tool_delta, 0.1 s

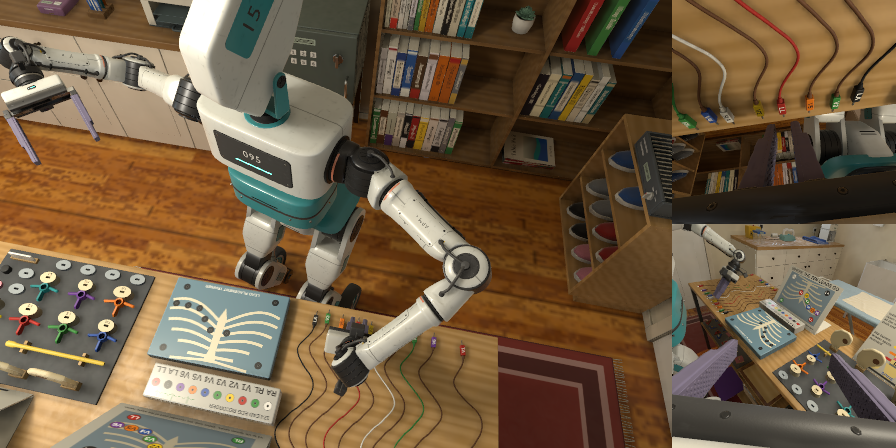R -630 793 711, 50 44 -75, -83 0 -56, 128. L 82 1086 382, 13 77 62, -98 0 20, 20. Base. Camera 1145, 2 84 53, 100 -2 0

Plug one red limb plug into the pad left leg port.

R500500500 L515500518499491500500 B500500500
